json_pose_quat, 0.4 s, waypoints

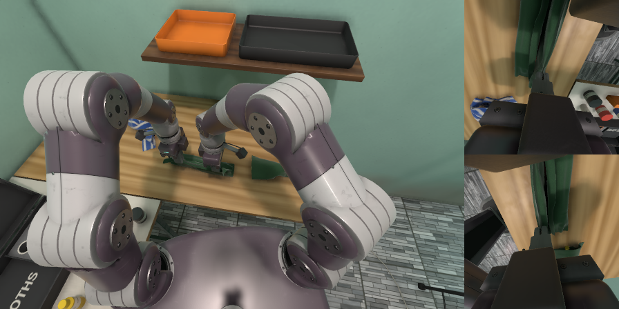R 369 13 850, 0 1 -100, 96 -27 0, 2. L 415 143 852, -1 0 -100, -96 27 1, 2. Base. Head -6 56. Camera 12 -6 1456, 55 -6 -83, -10 -100 0
{"right": {"position": [0.369, 0.013, 0.850], "rotation": [0.004, -0.795, -0.606, -0.003], "gripper": 0.002}, "left": {"position": [0.415, 0.143, 0.852], "rotation": [0.003, 0.605, -0.797, -0.005], "gripper": 0.002}, "base": [0.000, 0.000, 0.000], "head": [-0.099, 0.980]}

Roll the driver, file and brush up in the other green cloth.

{"right": {"position": [0.422, -0.002, 0.849], "rotation": [0.001, -0.796, -0.606, -0.004], "gripper": 0.000}, "left": {"position": [0.466, 0.128, 0.852], "rotation": [0.002, 0.605, -0.796, -0.005], "gripper": 0.000}, "head": [-0.097, 0.979]}
